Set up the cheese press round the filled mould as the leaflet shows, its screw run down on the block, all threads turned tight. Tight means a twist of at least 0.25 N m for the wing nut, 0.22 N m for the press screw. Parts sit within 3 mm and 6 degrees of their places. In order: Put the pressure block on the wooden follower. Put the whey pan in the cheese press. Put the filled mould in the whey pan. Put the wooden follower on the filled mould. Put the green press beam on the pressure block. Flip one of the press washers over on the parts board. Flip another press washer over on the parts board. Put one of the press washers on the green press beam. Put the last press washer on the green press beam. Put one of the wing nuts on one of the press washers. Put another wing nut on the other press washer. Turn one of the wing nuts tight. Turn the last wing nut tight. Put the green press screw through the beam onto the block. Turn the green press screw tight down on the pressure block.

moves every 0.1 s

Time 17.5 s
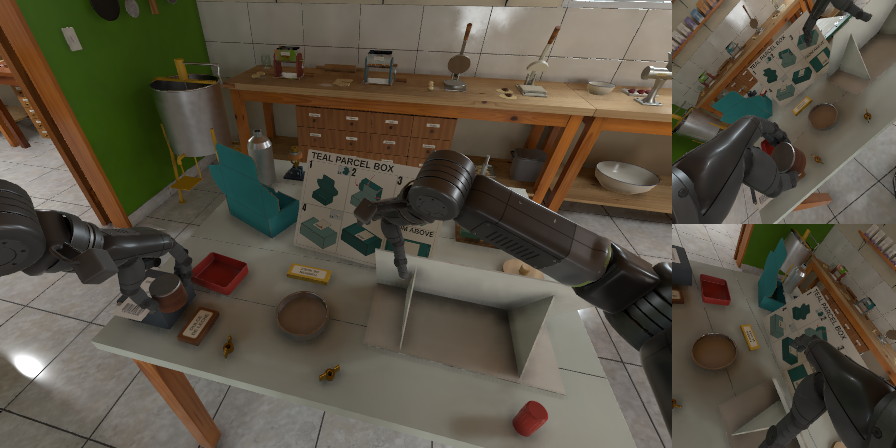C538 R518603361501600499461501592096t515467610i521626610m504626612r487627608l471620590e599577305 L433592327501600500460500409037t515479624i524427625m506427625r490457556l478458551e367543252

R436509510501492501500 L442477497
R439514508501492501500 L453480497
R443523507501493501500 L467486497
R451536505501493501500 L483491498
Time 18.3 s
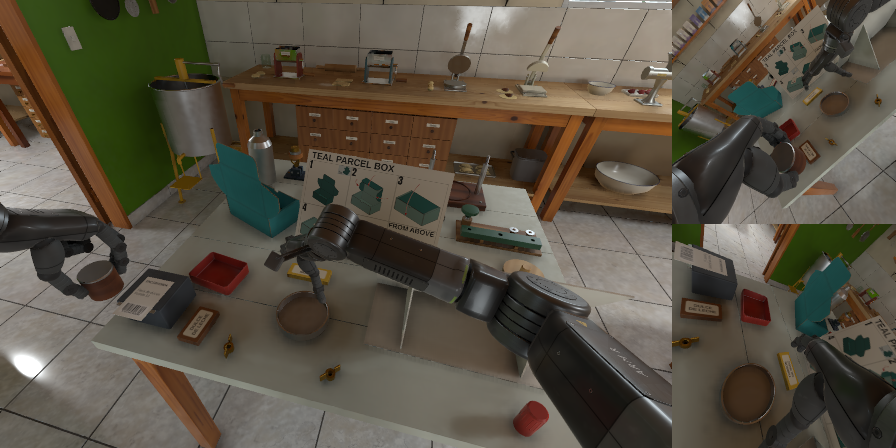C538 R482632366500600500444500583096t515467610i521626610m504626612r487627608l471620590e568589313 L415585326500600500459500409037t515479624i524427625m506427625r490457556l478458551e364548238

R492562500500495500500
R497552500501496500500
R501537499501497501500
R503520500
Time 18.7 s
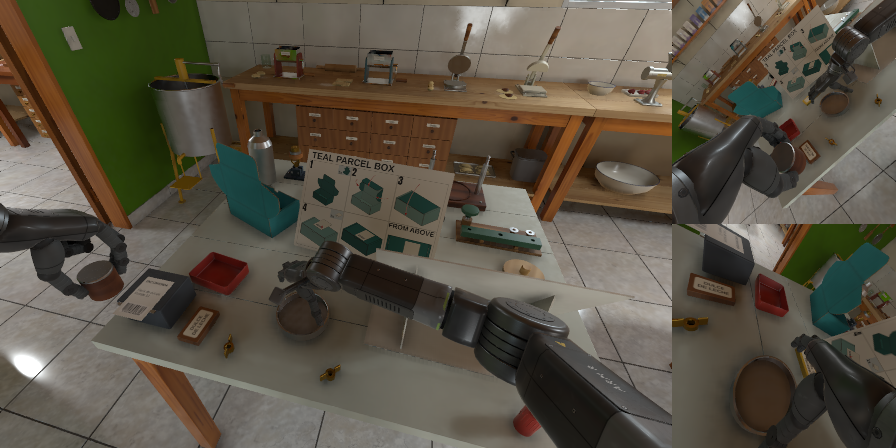C538 R480651366500600500439500580096t515467610i521626610m504626612r487627608l471620590e564598309 L415585326500600500459500409037t515479624i524427625m506427625r490457556l478458551e364548238

R502508499
hold
R501499499
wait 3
R502498499 L502498499
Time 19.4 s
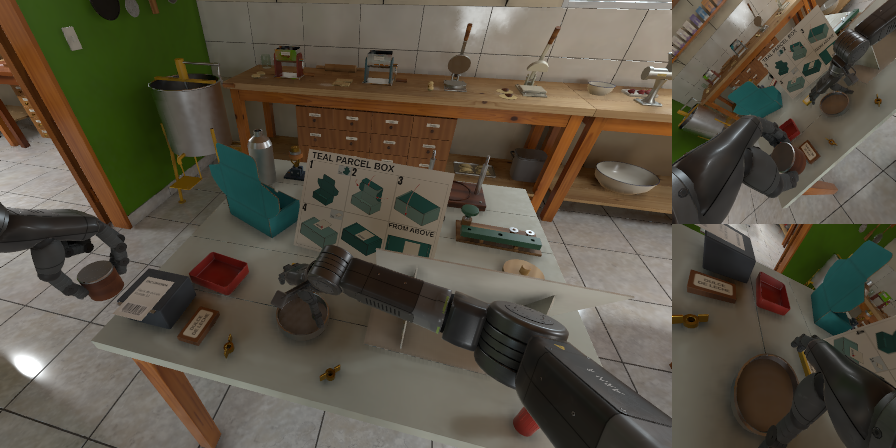C538 R480652367500600500440500580096t515467610i521626610m504626612r487627608l471620590e564599309 L415585326500600500459500409037t515479624i524427625m506427625r490457556l478458551e364548239

L503497499
R502498499
hold
hold
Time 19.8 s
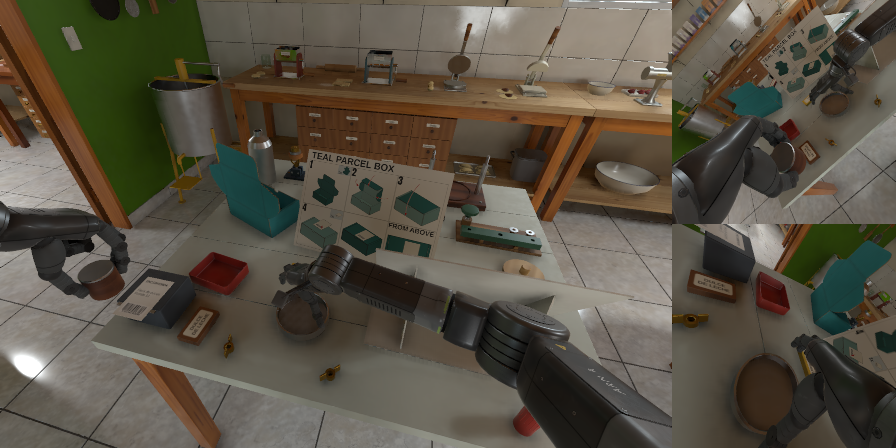C538 R480652366500600500440500580096t515467610i521626610m504626612r487627608l471620590e564599309 L415584326500600500459500409037t515479624i524427625m506427625r490457556l478458551e364548239

hold
R501509499e499500500
R502519498
R502524498
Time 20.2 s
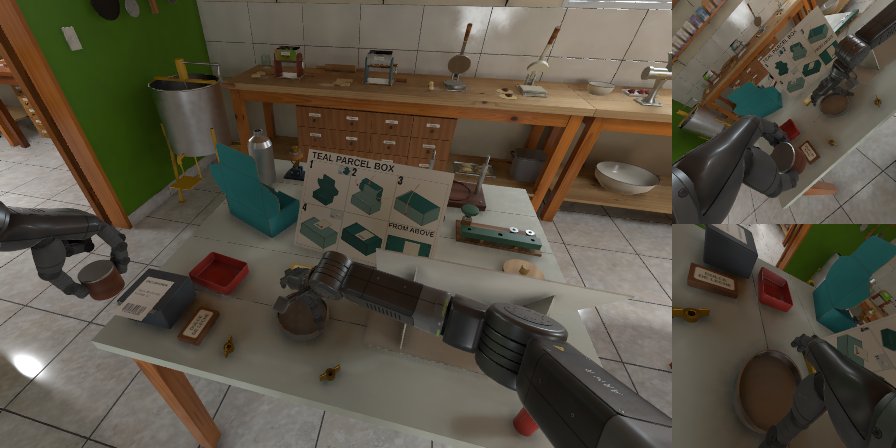C538 R480656366500600500440500580096t515467610i521626610m504626612r487627608l471620590e564599308 L415584326500600500459500409037t515479624i524427625m506427625r490457556l478458551e364548239

R501522499
R501514499
hold
hold
Rt500503502i500498502m500497502r500497502l501496504
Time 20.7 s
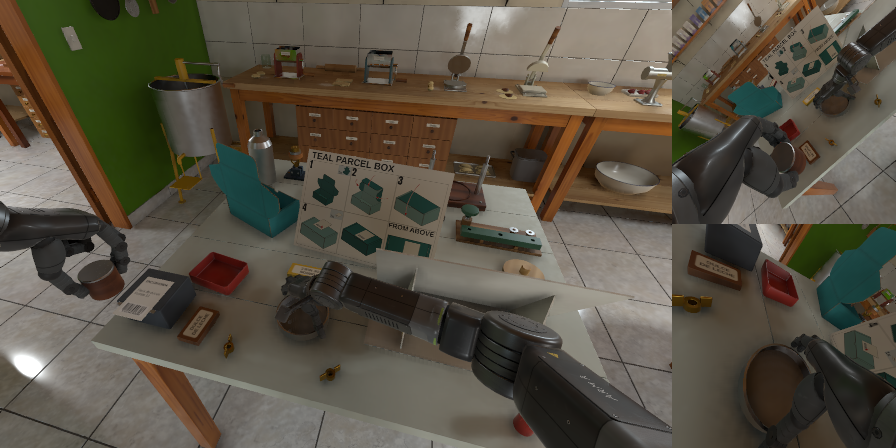C538 R480662366500600500440500580096t515467610i521626610m504626612r487627608l471620590e563602307 L415584326500600500459500409037t515479624i524427625m506427625r490457556l478458551e364548239

Rt500509506i500492506m500491506r500491507l501491508
Rt500513508i500488509m500488509r500488509l501494506
Ri500488508m500488508r500488508l500495504
Rt500504503i500499500m500500499r500495503l499501500
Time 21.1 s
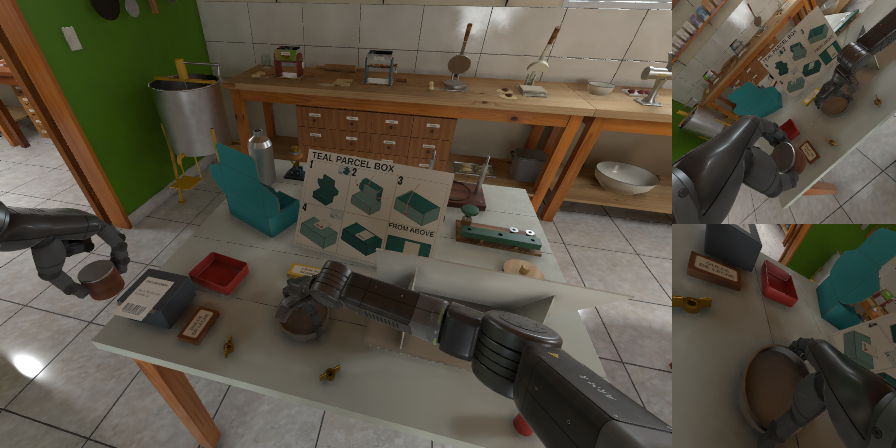C538 R480662366500600500440500580096t515475616i521619617m504618620r487615617l473611598e563602307 L415584326500600500459500409037t515479624i524427625m506427625r490457556l478458551e364548239

Rt500502501i500497501m500500498
Rt501510504i500493502m500498499
Rt501517506i500488504m500494501
hold
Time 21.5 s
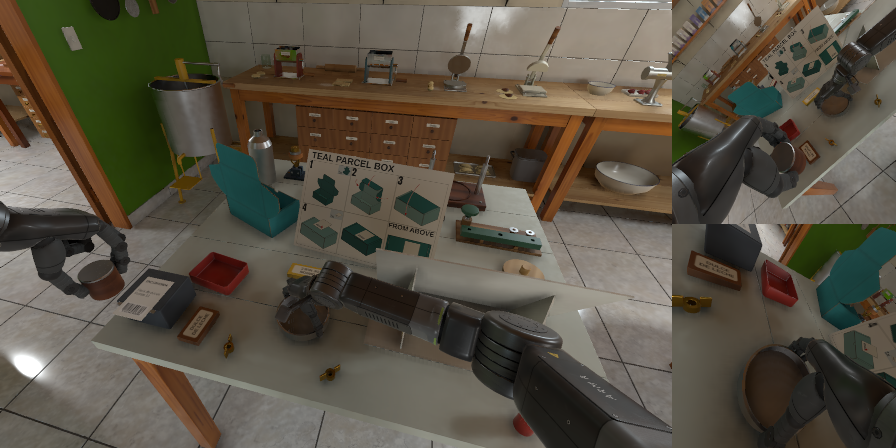C538 R480662366500600500440500580096t515477617i521618616m504617618r487614617l471612597e563602307 L415584326500600500459500409037t515479624i524427625m506427625r490457556l478458551e364548239

Rt500520506i499484507m500489504r500496503l500496503
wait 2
Rm501491503r500495501
L501499499
hold
Rt498520506r501498501
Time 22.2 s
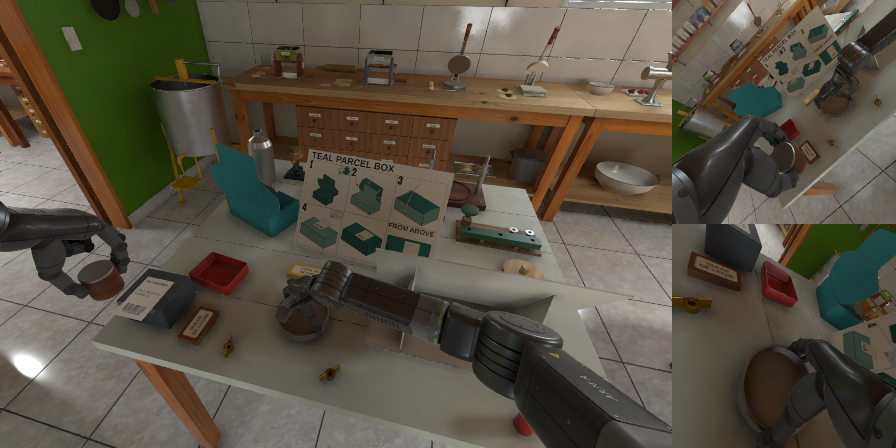C538 R480662366499600501440499580096t516478617i521618617m504617619r487612619l472608600e563602307 L415584326500600500459500409037t515479624i524427625m506427625r490457556l478458551e364548239

hold
hold
R501489500t498520506r501496501 L501490499
R501477500499499499500 L501483499
R501457500 L502478499
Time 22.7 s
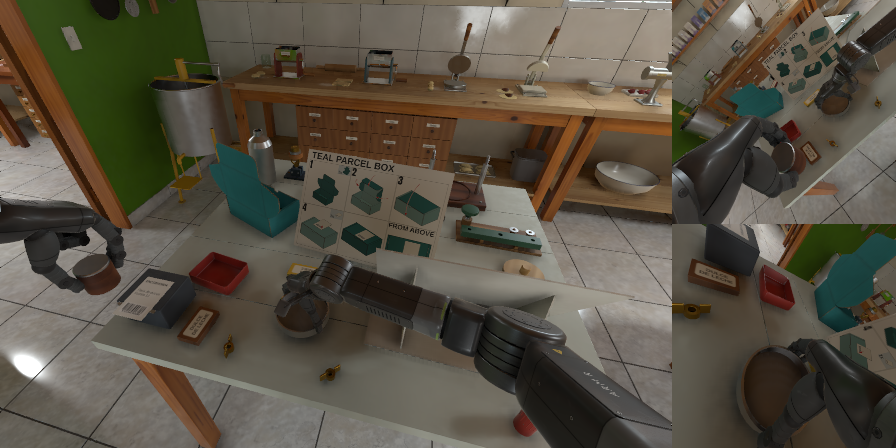C538 R480657366500600500439500579096t515477617i521617618m504616620r487612619l472608600e564600308 L415581326500600500459500409037t515479624i524427625m506427625r490457556l478458551e365547239

R503444499499500500500 L503481498
R505433499e511472513 L503487499
R508432498e511470513
R511431497e512469512 L501498499
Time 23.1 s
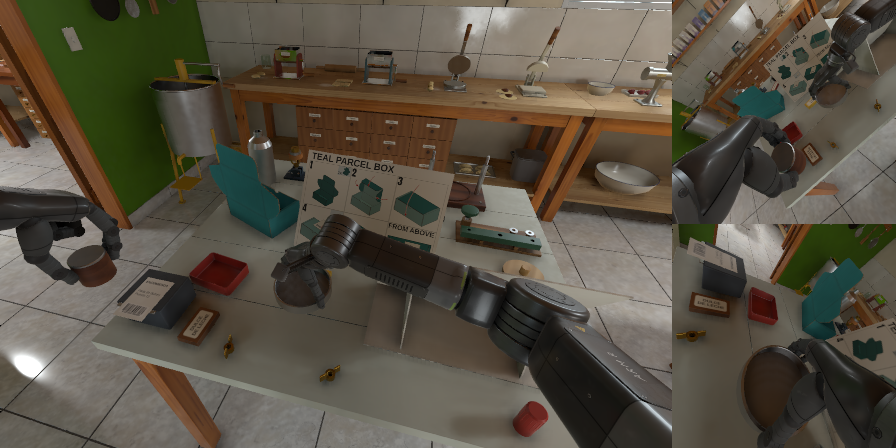C538 R482632366500600500439500579096t515477617i521617618m504616620r488612619l472608600e568591312 L415577326500600500459500409037t515479624i524427625m506427625r490457556l478458551e365546240

R513432496e513469511
R518433494
R523435493
R530438491t497520506i499486505m501492502
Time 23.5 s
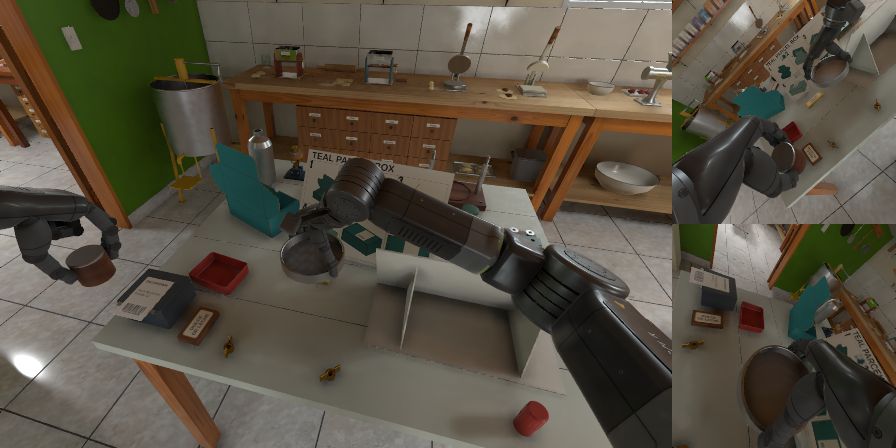C538 R490606364500600500439500579096t515477617i521617618m504616620r488612619l472608600e575579315 L415577326500600500459500409037t515479624i524427625m506427625r490457556l478458551e365546240

R536442490
R545448487
R552456485
R558468483
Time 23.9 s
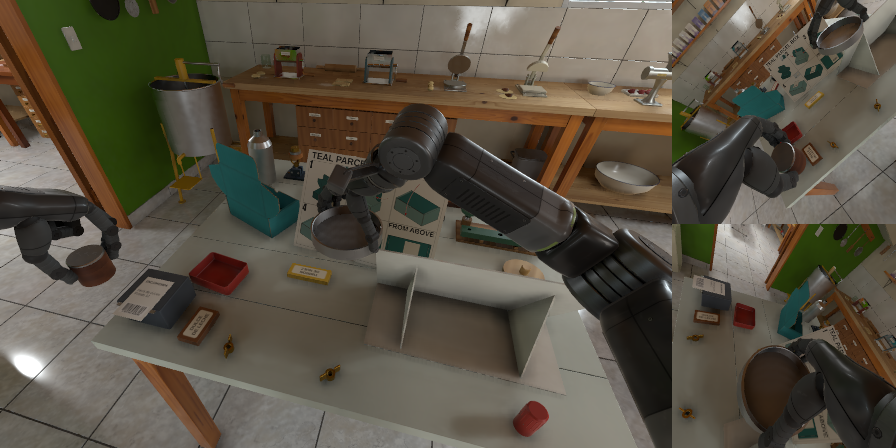C538 R505588359500600500439500579096t514477617i521617618m504616620r488612619l472608600e588571313 L415577326500600500459500409037t515479624i524427625m506427625r490457556l478458551e365546240

R562477482e548491476
R565485481t500520506e552493469 L501499499
R565491481e550494464 Li498510498m500506499
R566494480
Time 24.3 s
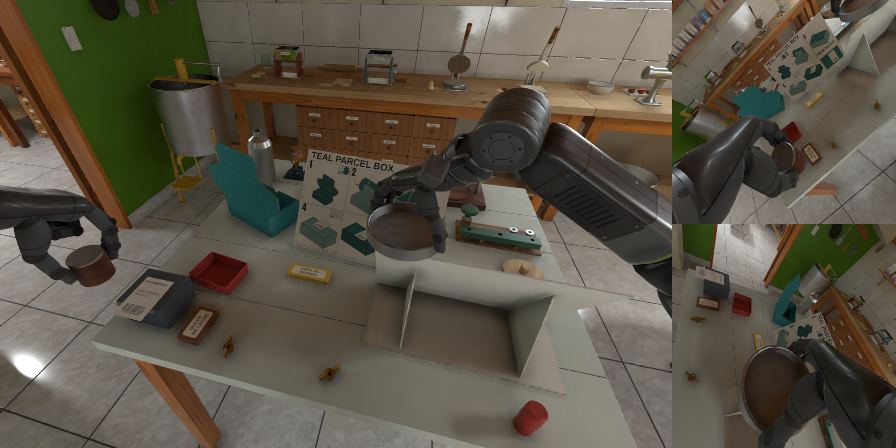C538 R533582352500600500439500579096t514477617i521617618m504616620r488612619l471608600e608568302 L415577326500600500459500409037t515479624i524427625m506427625r490457556l478458551e364546240

R566494480
R564494481
R561494482
R548495485r500495502
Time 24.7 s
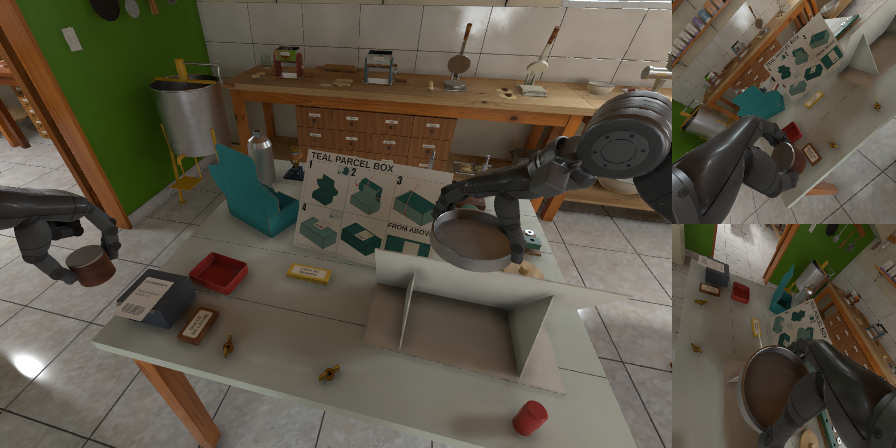C538 R555580345500600500439500579096t514477617i521617618m504616620r488612619l471608600e625565282 L415577326500600500459500409037t515479624i524427625m506427625r490457556l478458551e364546240

R533496490
R517498495
R506499499
R500499500
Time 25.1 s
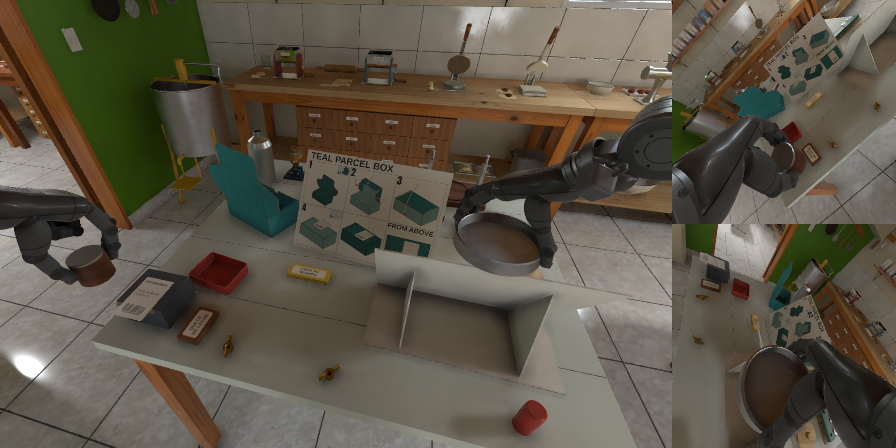C538 R564580343500600499439500579096t515477617i521617618m504616620r487612619l471608600e629564274 L415577326500600500459500409037t515479624i524427625m506427625r490457556l478458551e364546240

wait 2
Ri498487505r501494502
hold
R499499500
L499499500
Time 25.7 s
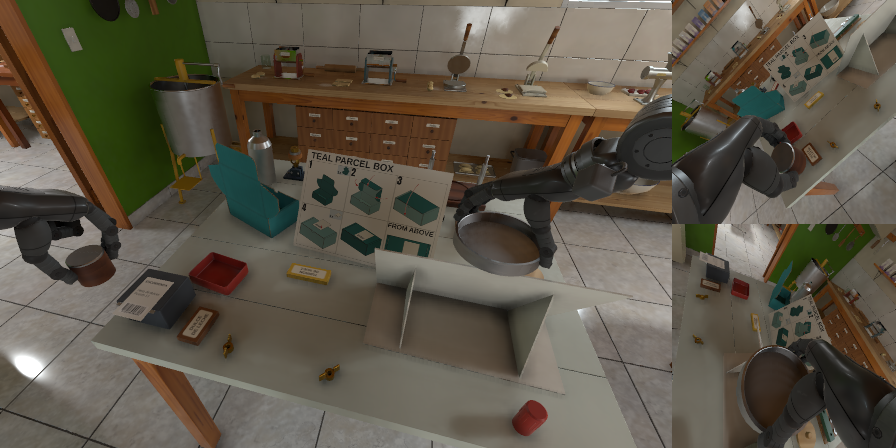C538 R564580343500600499439501579096t515477617i521617618m504616620r487611619l471608600e629564275 L415577326500600500459500409037t515479624i524427625m506427625r490457556l478458551e364546240

hold
Lt500485497m500507498
hold
hold
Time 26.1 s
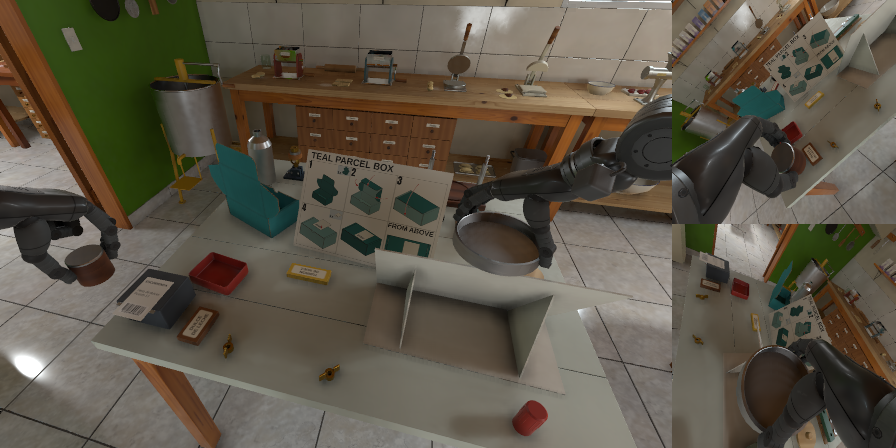C538 R564580343500600499439501579096t515477617i521617618m504616620r487611619l471608600e629564275 L415577326500600500459500409037t514479624i524427625m506427625r490457556l478458551e364546240

B499499501
B497496503
B494490507
B491484511
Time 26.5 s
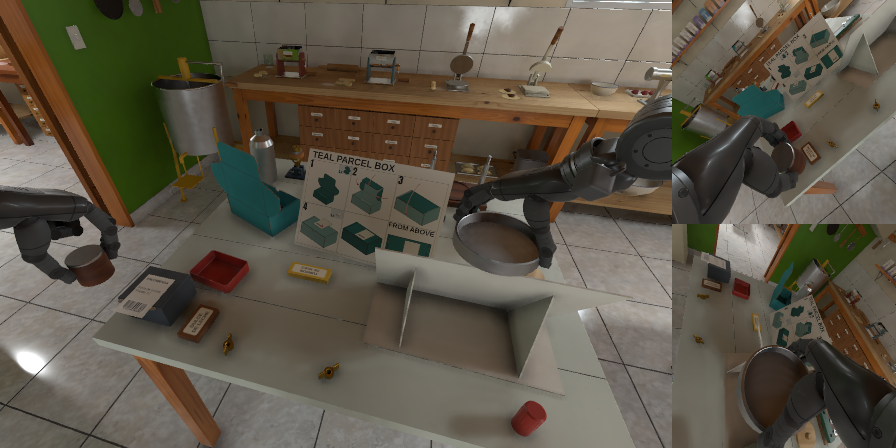C538 R564580343500600499439501579096t515477617i521617618m504616620r487611619l471608600e630564274 L415577326500600500459500409037t514479624i524427625m506427625r490457556l478458551e364546241

B488479515
B485474518
B482469521
Lt502484497i499509498 B479463525
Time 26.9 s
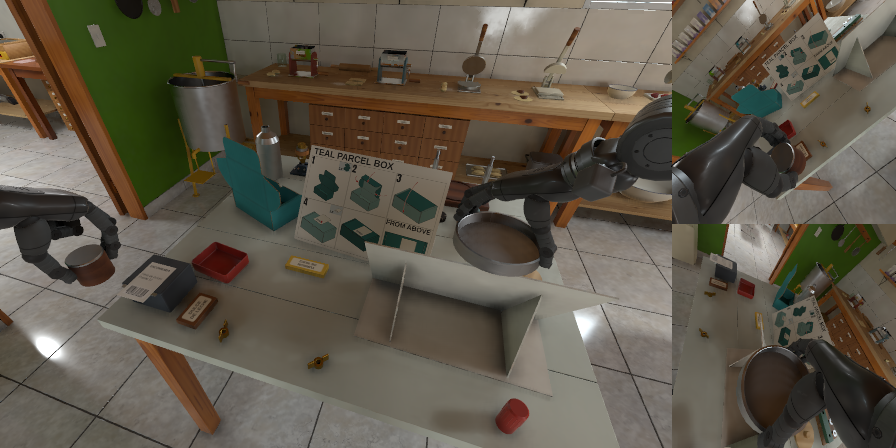C538 R564580343500600499439501579096t515477617i521617618m504616620r487611619l471608600e628564274 L415577326500600500459500409037t514479624i524427625m506427625r490457556l478458551e363546242

B476459528
B474455531
B472451534
B470447536
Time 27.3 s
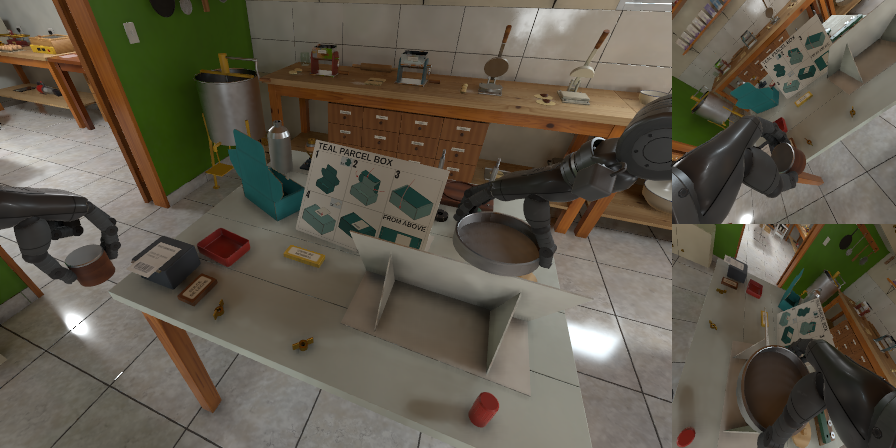C538 R564580343500600499439501579096t515477617i521617618m504616620r487611619l471608600e627564274 L415577326500600500459500409037t514479624i524427625m506427625r490457556l478458551e362546243

Rt498520506i499487505m501493502r501493502 B468443539
B466440541
B466438542
B464435544
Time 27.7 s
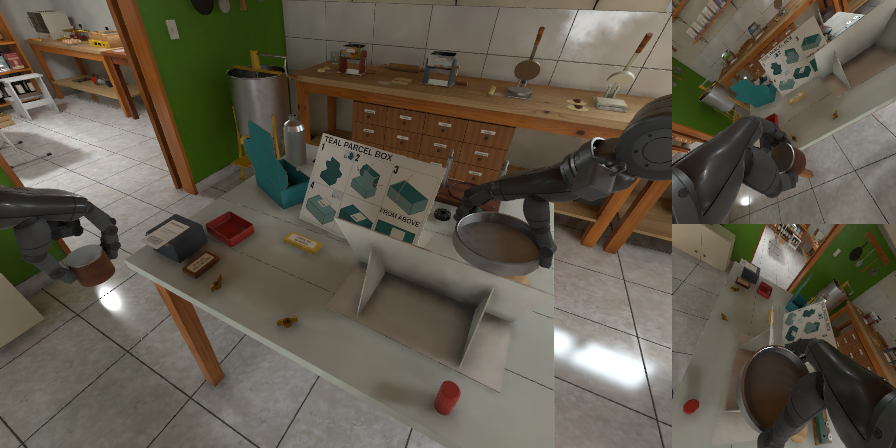C538 R564579343500600499439501579096t515477617i521617618m504616620r487611619l471608600e627564275 L415577326500600500459500409037t514479624i524427625m506427625r490457556l478458551e361546244

B463433545
L502499500 B463433546
B463432546
B462431547
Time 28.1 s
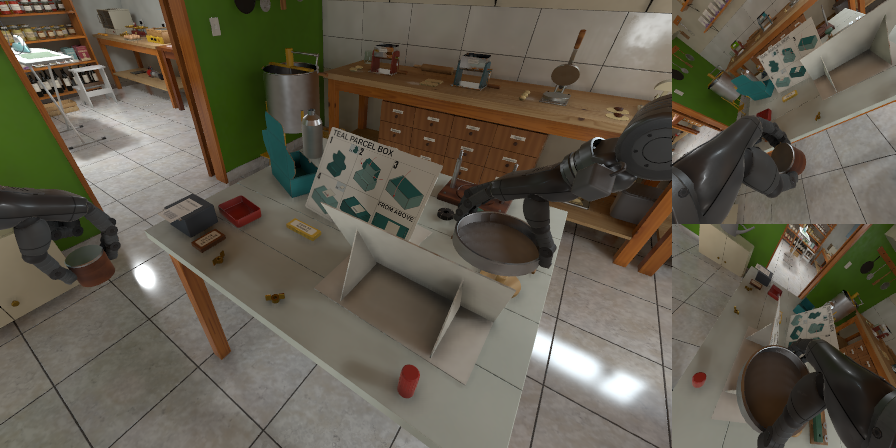C538 R564579343500600499439501579096t515477617i521617618m504616620r487611619l471608600e626564275 L415577326500600500459500409037t514479624i524427625m506427625r490457556l478458551e361546244

B462432546
B463433546
B464434545
B464435545
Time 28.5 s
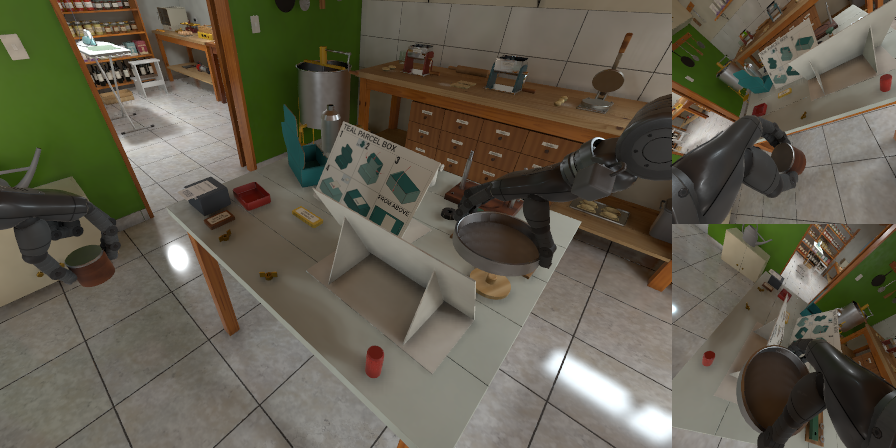C538 R564579343500600499439501579096t515477617i521617618m504616620r487611619l471608600e626564275 L415577326500600500459500409037t514479624i524427625m506427625r490457556l478458551e361546244

Lt503484497 B465438542
B466439541
B468442539
B470446537
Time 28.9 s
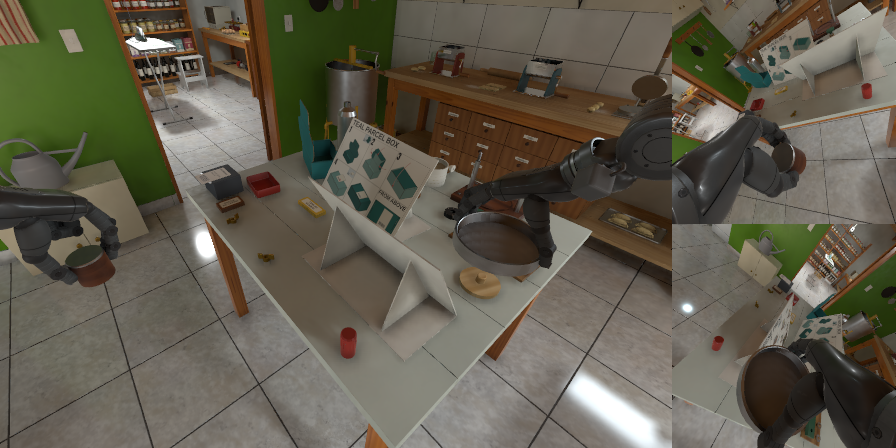C538 R564580343500600499439500579096t515477617i521617618m504616620r487611619l471608600e626564275 L415576326500600500459500409037t516479624i524427625m506427625r490457556l478458551e361546244

B471449535
B474453532
Ri499488504m501493501r502492503 B476458529
B478462526
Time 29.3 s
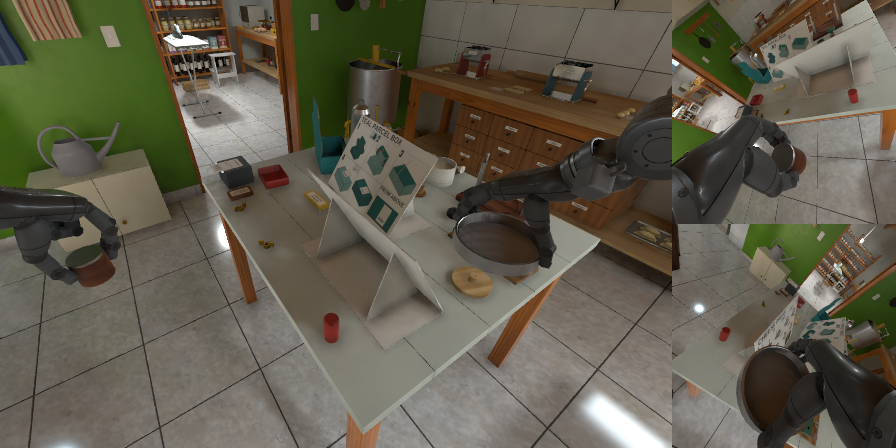C538 R564580343500600499439500579096t515477617i521617618m504616620r488611620l471608600e627564275 L415576326500600500459500409037t516479624i524427625m506427625r490457556l478458551e361546243

B481467523
B484472519
Rt497520506r501493502 B486477516
B490483512
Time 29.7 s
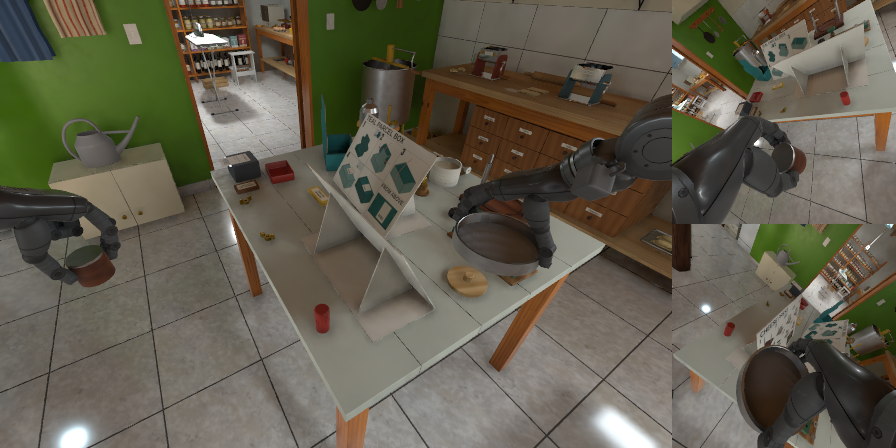C538 R563580343500600499439500579096t515477617i521617618m504616619r488611620l471608600e627564275 L414576326500600500459500409037t516479624i524427625m506427625r490457556l478458551e362546241

B493488508
L497500501500500500500t500484497 B496494504
B499497502
B501496503
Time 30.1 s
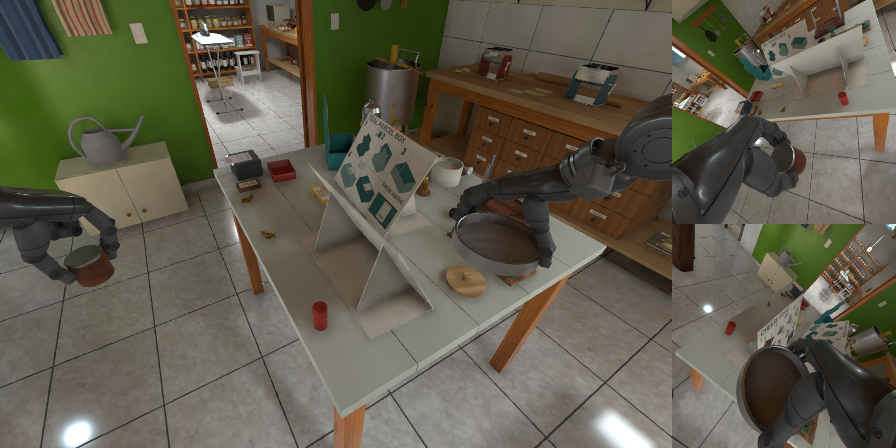C538 R564579343500600499439501579096t514477617i521617618m504616619r488611620l471608600e629564275 L414577326500600500459500409037t515479624i524427625m506427625r490457556l478458551e364546240

L499500501 B502490506
B503484509
B505478513
B506473516
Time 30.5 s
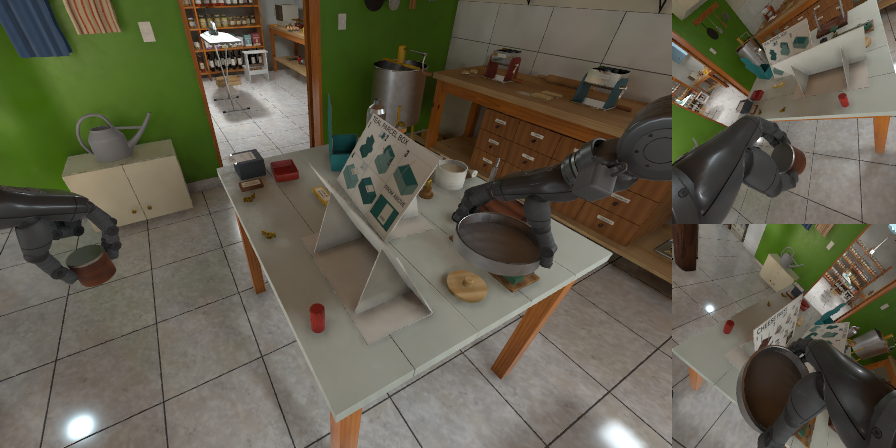C538 R564579343500600499439501579096t514477617i521617618m504616619r488611620l471608600e629564274 L415577326500600500459500409037t515479624i524427625m506427625r490457556l478458551e364546241

Rt499520506 B506468519
B507463522
B509459524
B510454527
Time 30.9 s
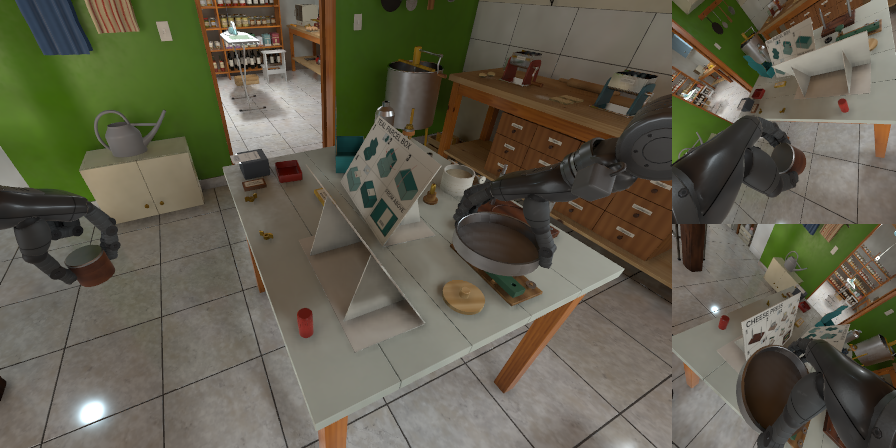C538 R564579343500600499439501579096t515477617i521617618m504616619r488611620l471608600e628564273 L415577326500600500459500409037t515479624i524427625m506427625r490457556l478458551e362546241

B511450530
B512446532
B513442534
B513439536
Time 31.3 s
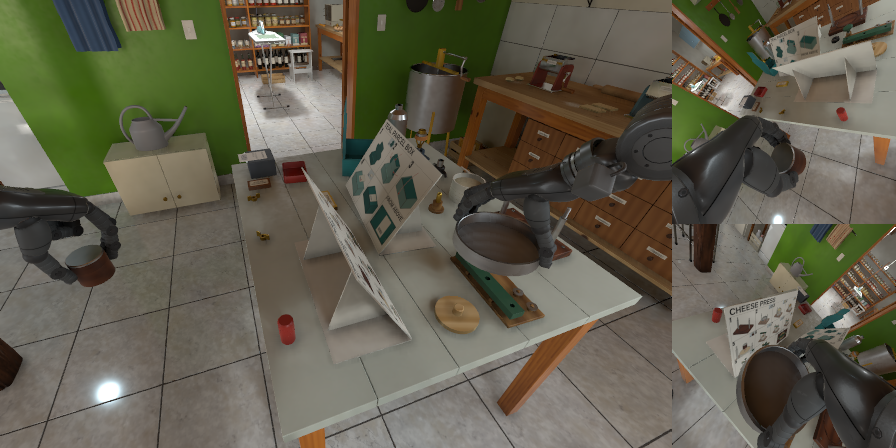C538 R564580343500600499439501579096t515477617i521617618m504616619r488611620l471608600e627564272 L415577326500600500459500409037t515479624i524427625m506427625r490457556l478458551e361546241

B514437538
B515433540
B516432541
B516430542
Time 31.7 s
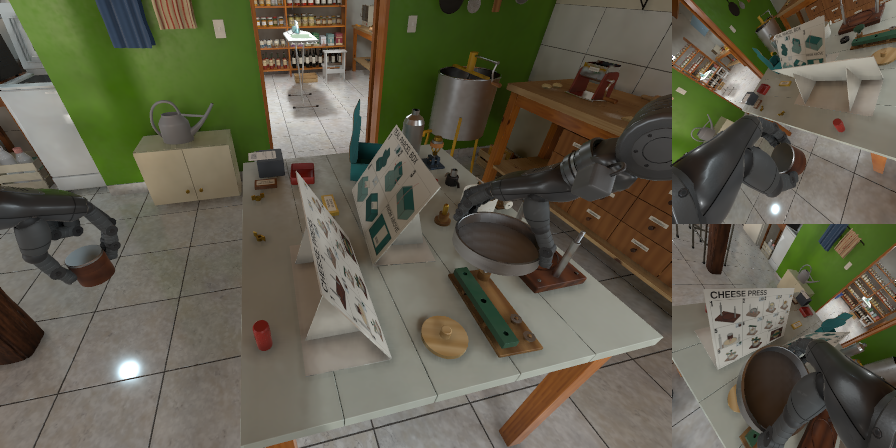C538 R564579343500600499439501579096t515477617i521617618m504616619r488611620l471608600e626564272 L415577326500600500459500409037t515479624i524427625m506427625r490457556l478458551e361546241

B516429542
Lt502484497 B516428542
B517426544
B517428543
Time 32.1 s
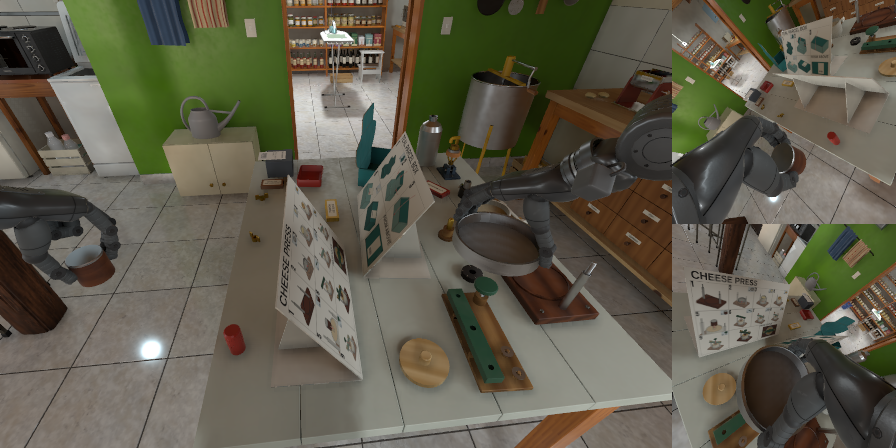C538 R564579343500600499439501579096t515477617i521617618m504616619r488611620l471608600e629564275 L415577326500600500459500409037t515479624i524427625m506427625r490457556l478458551e364546240

B516429543
B516429543
B516430542
B516432540
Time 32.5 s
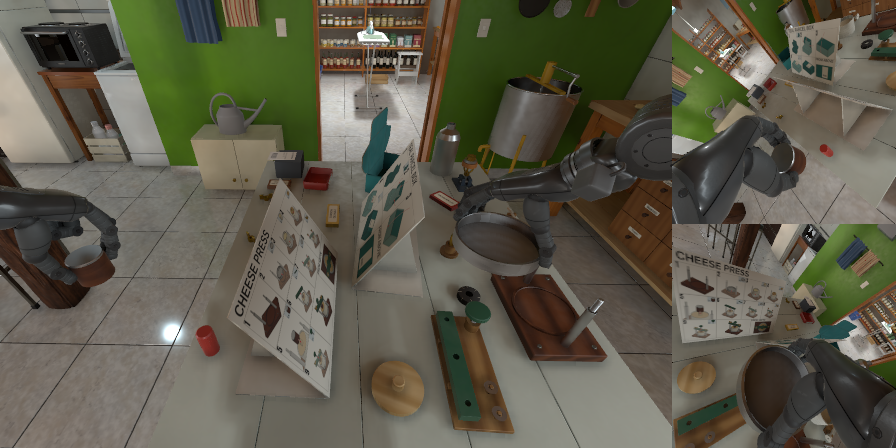C538 R564580343500600499439501579096t515477617i521617618m504616619r488611620l471608600e626564272 L415577326500600500459500409037t515479625i524427625m506427625r490457556l478458551e361546241

B515434539
B514438537
B513439536
B512443534
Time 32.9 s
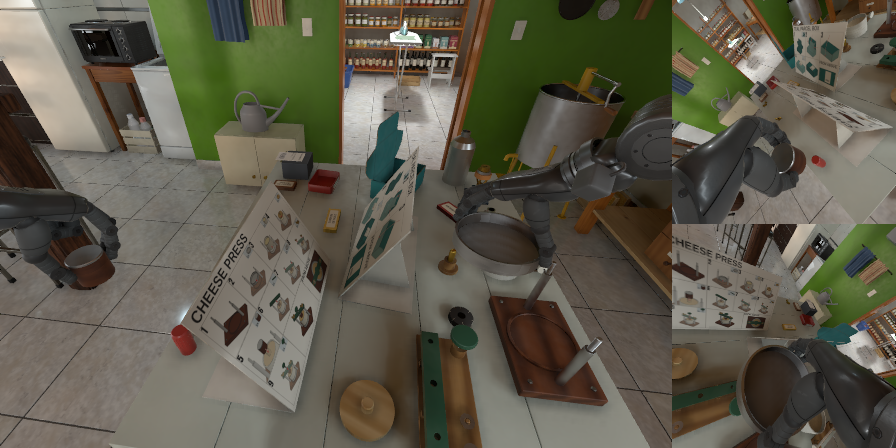C538 R564580343500600499439501579096t515477617i521617618m504616619r488611620l471608600e626564272 L415577326500600500459500409037t515479625i524427625m506427625r490457556l478458551e361546241

B512446532
B511451529
B510455527
B508460524
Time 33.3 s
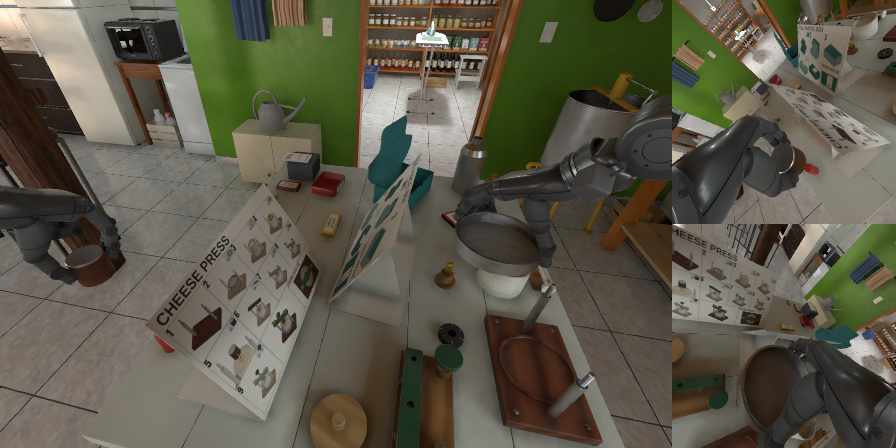C538 R564580343500600499439501579096t515477617i521617618m504616619r488611620l471608600e628564275 L414576326500600500459500409037t515479625i524427625m506427625r490457556l478458551e363546240

B507463522
B506469518
B506474515
B504480512
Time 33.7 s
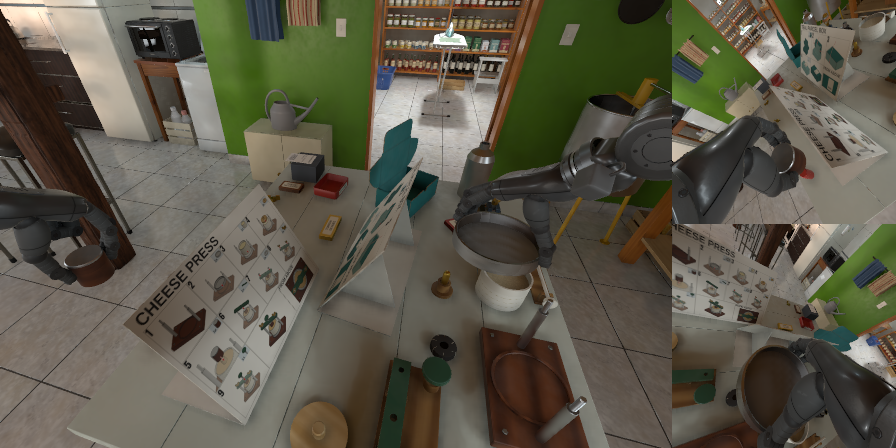C538 R563580343500600499439501579096t515477617i521617618m504616619r488611620l471608600e627564274 L414576326500600500459500409037t515479625i524427625m506427625r490457556l478458551e362546240

B503485509
B502491506
hold
hold
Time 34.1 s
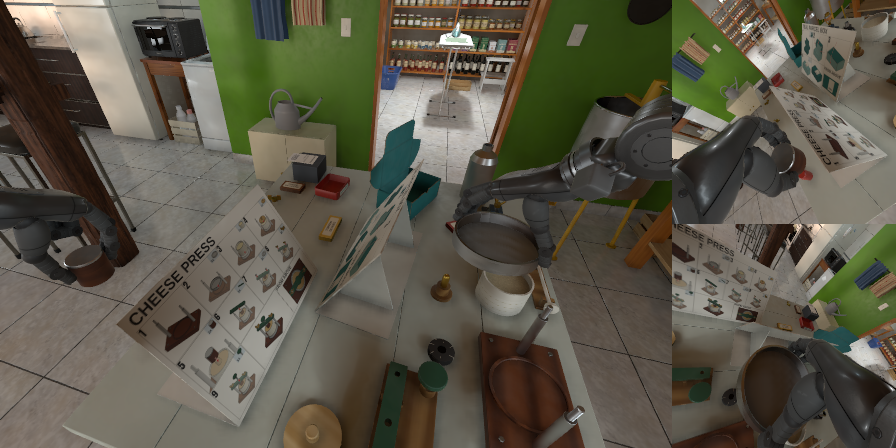C538 R563580343500600499439501579096t515477617i521617618m504616619r488611620l471608600e628564275 L414577326500600500459500409037t515479625i524427625m506427625r490457556l478458551e363546240

hold
hold
hold
hold
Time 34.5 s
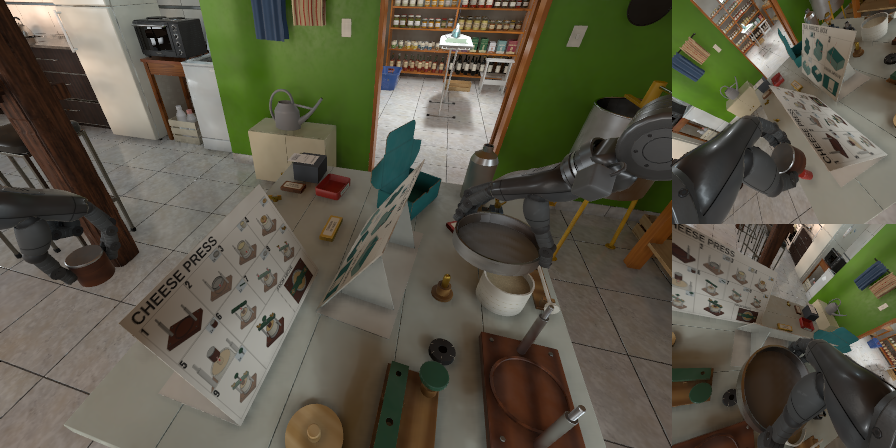C538 R564580343500600499439501579096t515477617i521617618m504616619r488611620l471608600e629564275 L415577326500600500459500409037t515479625i524427625m506427625r490457556l478458551e364546240

R505507496501498500500
R510517491501496500500
R518531485501493500500
R524540481500490500500
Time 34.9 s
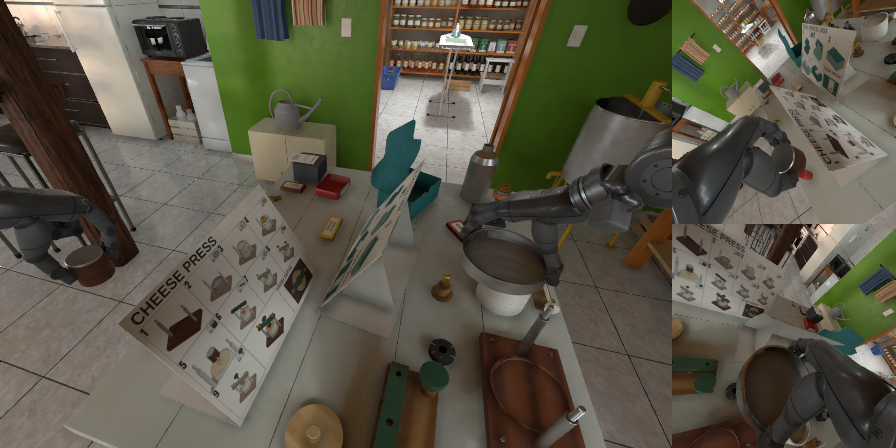C538 R569589339500600500434500575096t515477617i521617618m504616619r488611620l471608600e633563267 L415577326500600500459500409037t515479625i524427625m506427625r490457556l478458551e364546240

R527546479500487500500
R528549478500486500500
R528549479500486500500
R528549479500485500500
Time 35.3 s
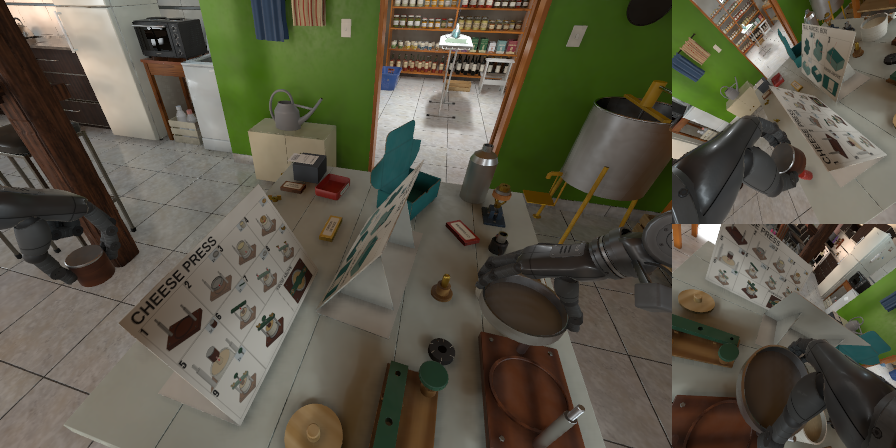C538 R580609330500600500420500561096t515477617i521617618m504616619r488611620l471608600e636555251 L415577326500600500459500409037t515479625i524427625m506427625r490457556l478458551e364546240

R527551480500484500500
R526551481500485500500
R525553482500485500500
R523554483500485500500
